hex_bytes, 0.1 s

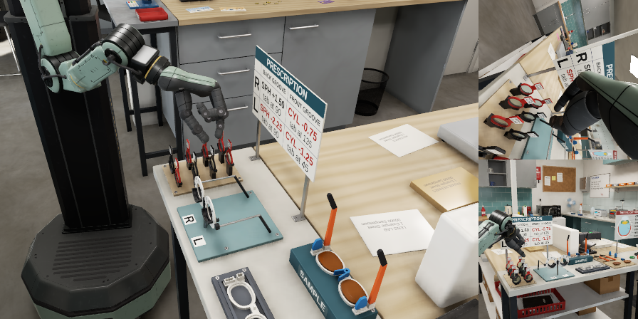R -50 491 801, 32 81 -49, 93 -17 32, 3, tips 19 40 148, 21 73 150, 8 52 90, -13 49 80. Base. Camera 1518, 2 57 82, 100 -3 0

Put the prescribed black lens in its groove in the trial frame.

80E7FB817800800800F9A800800800800800800800800800800800800800800800
